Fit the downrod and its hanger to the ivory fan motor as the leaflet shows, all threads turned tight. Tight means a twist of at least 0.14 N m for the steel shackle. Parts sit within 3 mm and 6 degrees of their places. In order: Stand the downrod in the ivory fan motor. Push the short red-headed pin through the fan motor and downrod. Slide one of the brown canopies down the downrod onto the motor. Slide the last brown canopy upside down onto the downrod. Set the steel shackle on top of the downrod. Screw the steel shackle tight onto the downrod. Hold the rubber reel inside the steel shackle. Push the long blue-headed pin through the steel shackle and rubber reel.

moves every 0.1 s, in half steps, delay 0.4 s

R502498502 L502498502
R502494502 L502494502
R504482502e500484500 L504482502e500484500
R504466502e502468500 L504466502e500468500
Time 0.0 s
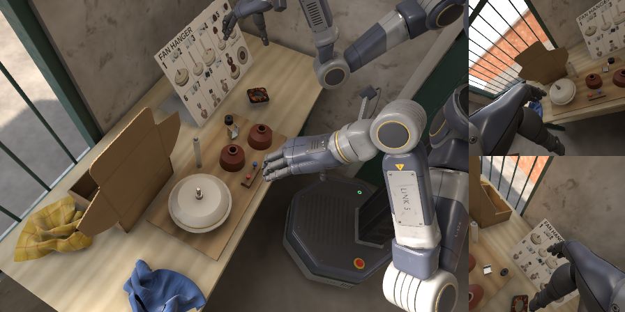C558 R511644441500600500402500522096t515488623i521606624m504606625r487607622l472604602e575657427 L536642330500600500598500478096t515512623i521394624m504394625r487393622l472396602e585644273

R504454502e498456500 L504452502e498454500
R504448502e496452500 L504448502e492452500
R502450502e496454500 L502450500e494456502
R502456502e498458500 L502456502e498458502
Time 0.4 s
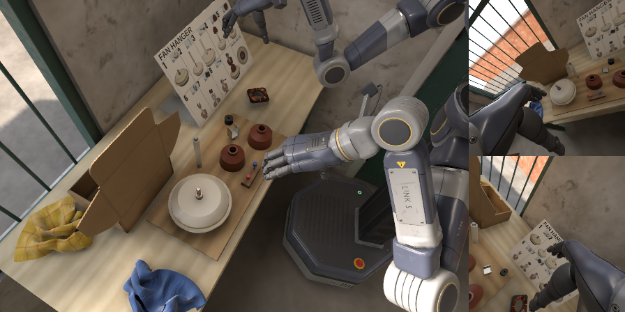C558 R511639441500600500402500522096t515488623i521606624m504606625r487607622l472604602e575653427 L536638330500600500598500478096t515512623i521394624m504394625r487393622l472396602e585640273

R502460500e500460500 L502460502e500460500
R504460500e500462500 L502460502e500460500
R504460502e502462500 L504458502e500460500
R504468502e506466500 L504466502e506466502
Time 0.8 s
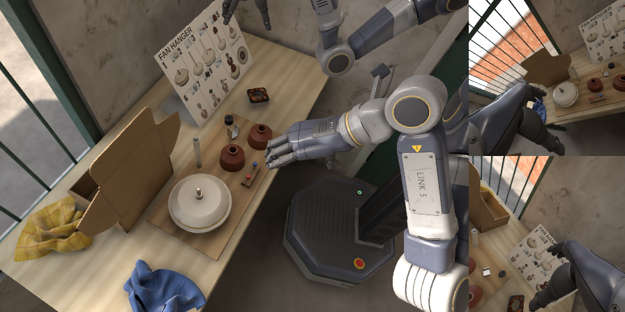C558 R511630441500600500402500522096t515488623i521606624m504606625r487607622l472604602e574645427 L536628330500600500598500478096t515512623i521394624m504394625r487393622l472396602e584632273

R502482502e508478500 L504480502e508480502
hold
hold
hold
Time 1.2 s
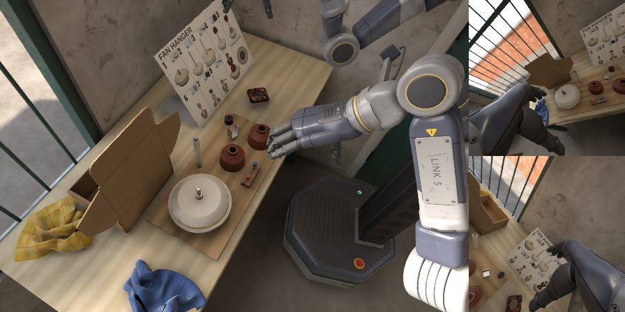C558 R511621441500600500402500522096t515488623i521606624m504606625r487607622l472604602e575634427 L536619330500600500598500478096t515512623i521394624m504394625r487393622l472396602e585621273

L502498500
hold
B500502499
R504498502 B502509496
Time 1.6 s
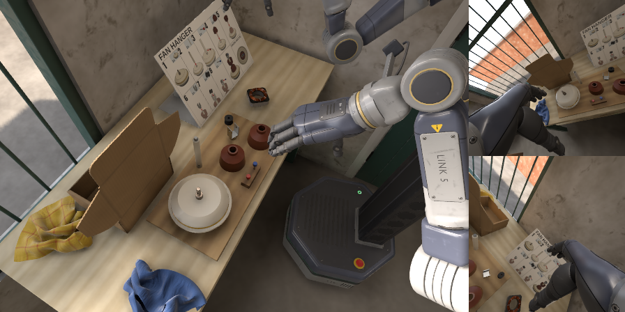C558 R511620440500600500402500522096t515488623i521606624m504606625r487607622l472604602e576634427 L536619330500600500598500478096t515512623i521394624m504394625r487393622l472396602e586621273

B504518492
B505526488
B506534484
B508541481
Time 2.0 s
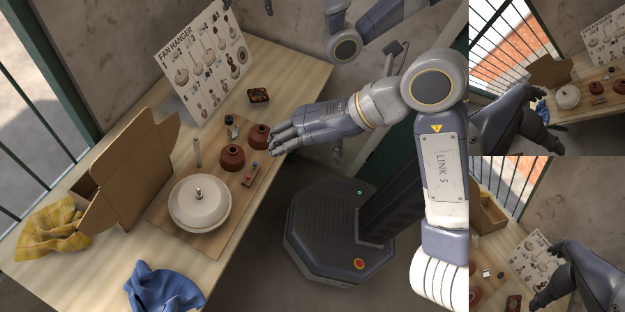C558 R511620441500600500402500522096t515488623i521606624m504606625r487607622l472604602e576634426 L536618330500600500598500478096t515512623i521394624m504394625r487393622l472396602e586621273

B510547478
B511551476
B512555474
B512558473
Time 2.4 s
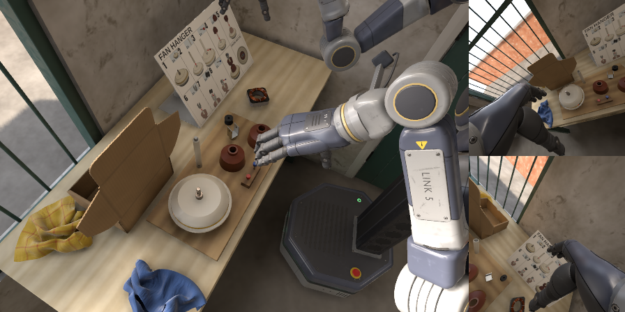C558 R509620434500600500403500526096t515488623i521606624m504606625r487607622l472604602e573634419 L529618323500600500597500474096t515512623i521394624m504394625r487393622l472396602e577621265

B512559472
B512558473
L504498501 B512557474
B511554475
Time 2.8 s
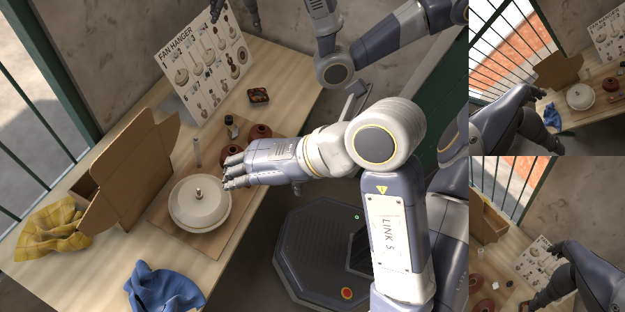C558 R502620421500600500406500534096t515488623i521606624m504606625r487607622l472604602e563634399 L512619308500600500594500466096t515512623i521394624m504394625r487393622l472396602e554621245

B510550476
B509545478
B508539482
B506532485
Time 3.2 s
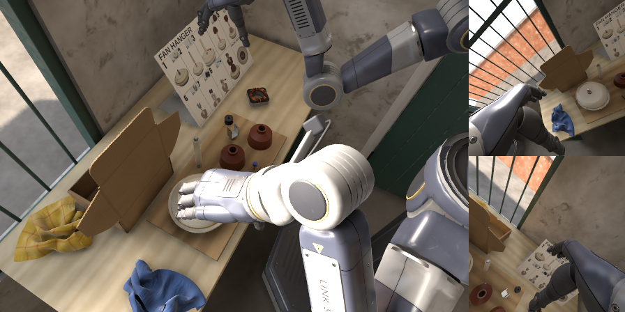C558 R495620410500600500409500541096t515488623i521606624m504606625r487607622l472604602e556634385 L497619297500600500591500459096t515512623i521394624m504394625r487393622l472396602e537621233

B505524489
B503515493
B501507497
hold
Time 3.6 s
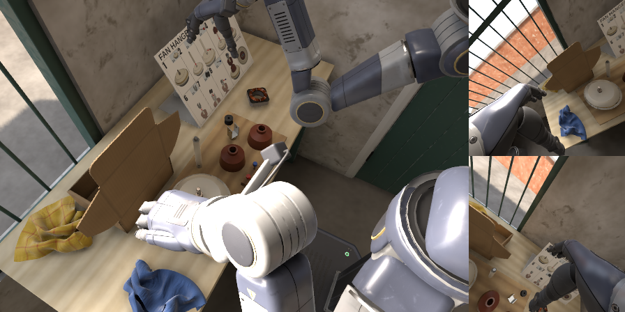C558 R489620401500600500412500547096t515488623i521606624m504606625r487607622l472604602e548634372 L484619288501600500589500454096t515512623i521394624m504394625r487393622l472396602e518621222

hold
hold
hold
hold
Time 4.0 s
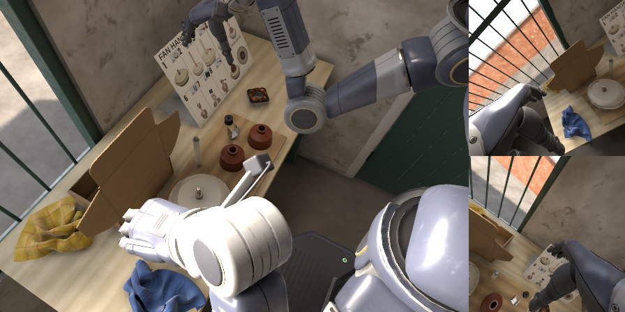C558 R487620399500600500412500548096t515488623i521606624m504606625r487607622l472604602e545634368 L480619286501600500588500452096t515512623i521394624m504394625r487393622l472396602e511620218

hold
hold
hold
E499500
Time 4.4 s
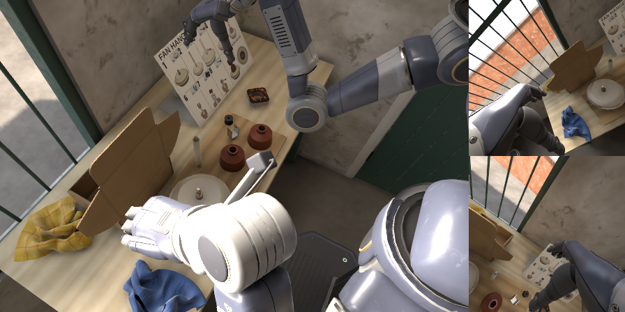C558 R487620399500600500412500548096t515488623i521606624m504606625r487607622l472604602e545634368 L480618286500600500588500452096t515512623i521394624m504394625r487393622l472396602e512621218

E486500
E462499
E437498
E427498
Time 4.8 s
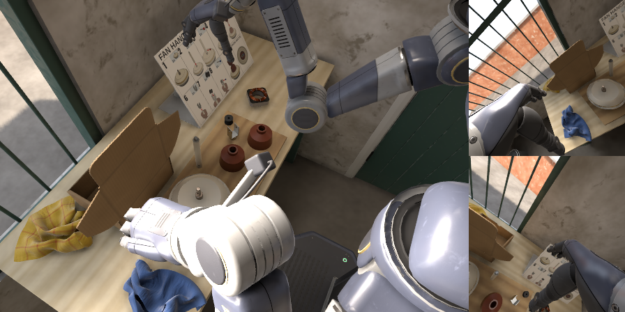C558 R487620399500600500412500548096t515488623i521606624m504606625r487607622l472604602e545634368 L480619286500600500588500452096t515512623i521394624m504394625r487393622l472396602e512621218

E440499
hold
hold
hold
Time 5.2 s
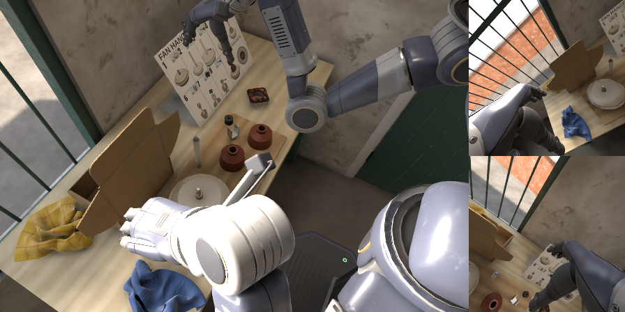C558 R487620399500600500412500548096t515488623i521606624m504606625r487607622l472604602e545634368 L480619286500600500588500452096t515512623i521394624m504394625r487393622l472396602e512621218

hold
hold
hold
hold
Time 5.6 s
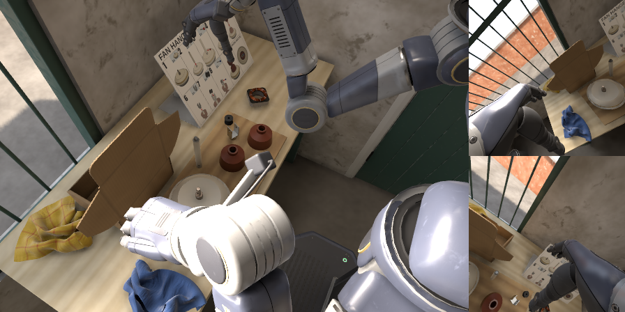C558 R487620399500600500412500548096t515488623i521606624m504606625r487607622l472604602e545634368 L480619286500600500588500452096t515512623i521394624m504394625r487393622l472396602e512621218

Rm500499500
Ri498500500m500485500r500492501l500499501
Ri496500500m500453485r500462496l502480507
Ri495500500m501445465r502437471l505448498
Rm502459453r502447450l507438471
Ri498500500m502483465r502474452l505459452
Rm501495483r501496473l502487464
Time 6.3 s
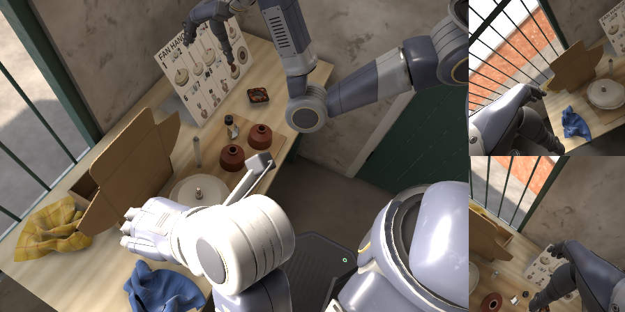C558 R487620399500600500412500548092t515488623i519606624m504585624r487593623l472599605e545634368 L480619286500600500588500452096t515512623i521394624m504394625r487393622l472396602e512621218

Rl500500483
Rr500501497
Rm500500499r500500499l500501497
Li501500500r500508501l500501501
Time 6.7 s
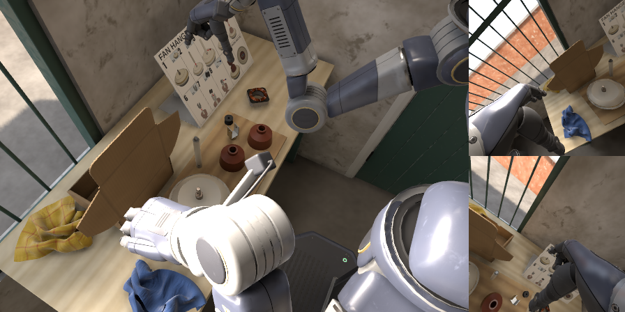C558 R487620399500600500412500548072t515488623i516605624m506544577r490540572l479537570e545634368 L480619286500600500588500452096t515512623i521394624m504394625r487393622l472396602e512621218

Li502500500m501500500r500538496l502520507
Li502500500m502500500r502563471l505552498
Lr502553450l507562471
Lr502526452l505541452
Lr501504473l502513464
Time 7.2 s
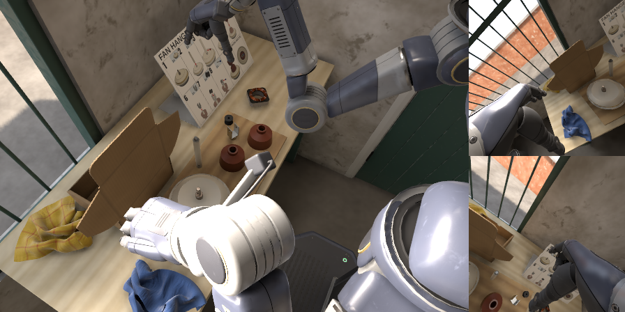C558 R487620399500600500412500548072t515488623i515605624m506544574r490540566l478539560e545634368 L480619286500600500588500452096t515512623i522395624m504394625r487399622l472397603e512621218

Ll500500483
hold
R503498501 Lr500500499l500499497
R500494500501500502500
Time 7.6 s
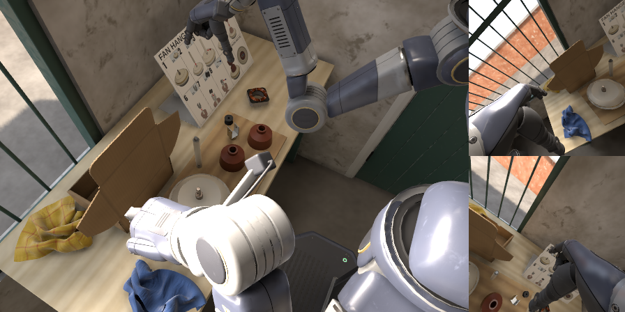C558 R487620399500600500412500548072t515488623i515605624m506544574r490540566l478539560e545634368 L480619286500600500588500452096t515512623i523394624m506394625r489460576l479462578e512621218

R497486499503500505500e500498510
R493478500506498508500e501500519
R488472501506498513500e502498523
R486466497509498516500e502498528
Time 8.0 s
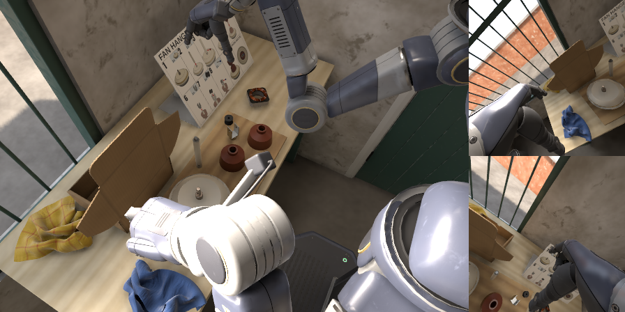C558 R487620399500600500412500548072t515488623i515605624m506544574r490540566l478539560e545633368 L480619286500600500588500452096t515512623i523394624m506394625r490460567l478461560e512621218

R484460494510496518500e503496537
R483458490511494519500e504494541
R481458484511494519500e508494546
R481464477513492518500e510492549
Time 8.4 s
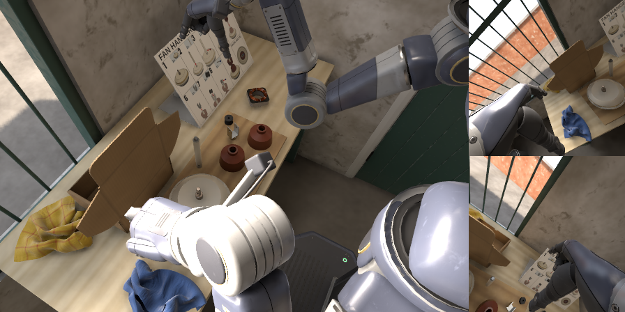C558 R485616399494600504412493547072t515488623i515606624m506544574r490540566l478539560e545633371 L480619286500600500588500452096t515512623i523394624m506394625r490460566l478461560e512621218

R482470471511488516500e512492552
R486480466510486515500e517492556
R488492462508484511500e521490558 L503498501
R492508457507484507500e524490559
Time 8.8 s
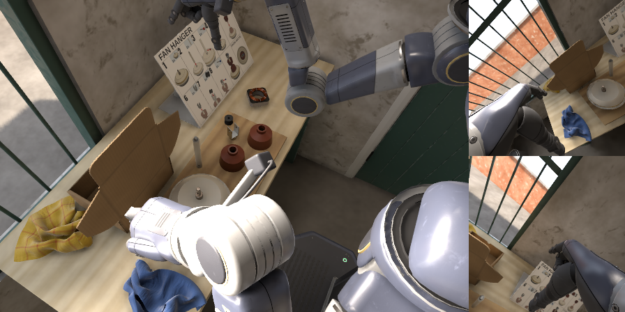C558 R479607397481597512413477543072t515488623i515606624m506544574r490540566l478539560e546632380 L480619286500600500588500452096t515512623i523394624m506394625r490460566l478461560e512621218

R497524453505484504500e526490558
R502540454502484499500e530488557
R508554458500484493500e533486555
R515566463498484490500e535486551
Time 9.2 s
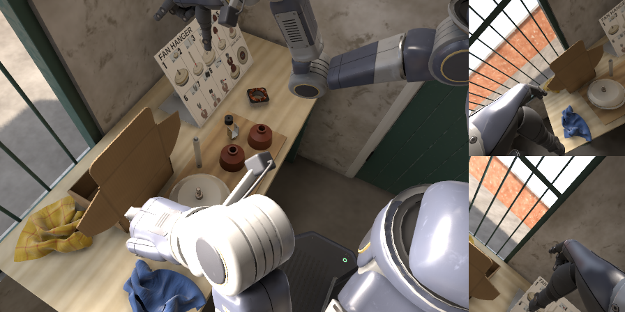C558 R474603388468593518412464530072t515488623i515606624m506544574r490540566l478539560e551629395 L480619286500600500588500452096t515512623i523394624m506394625r490460566l478461560e512621218

R525576466495486486500e536488548
R532582473493490483500e536488545
R537584479491492480500e536488541
R540582484491494480500e534488535
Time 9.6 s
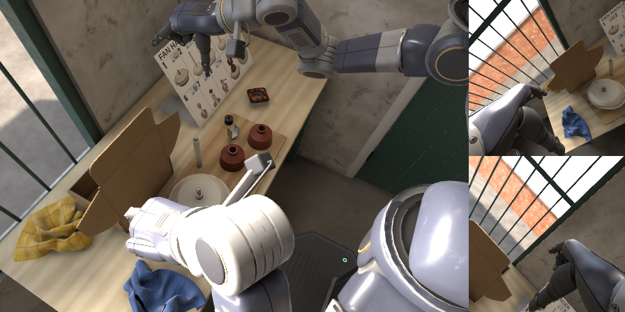C558 R474611379468593517408465520072t515488623i515606624m506544574r490540566l478539560e556627404 L480618286500600500588500452096t515512623i523394624m506394625r490460566l478461560e512621218

R542578488491496480500e531488530
R544570489491498480500e527488525
R541560493492500481500e524490520
R537550497493502486500e521492517
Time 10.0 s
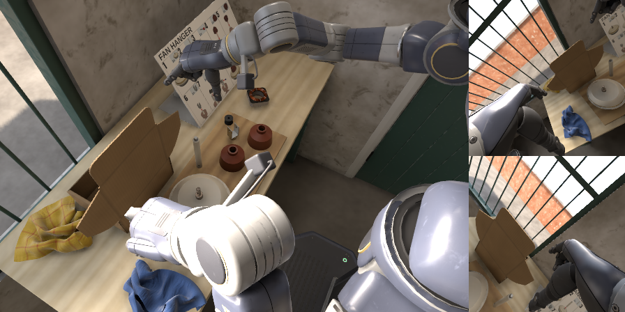C558 R482632372481598509403480513072t515488623i515606624m506544574r490540566l478539560e566624416 L480619286500600500588500452096t515512623i523394624m506394625r490460566l478461560e512621218

R529538497495502489500e517496515
R520524498496500491500e508496509
R512512499e503494505
Re501498502
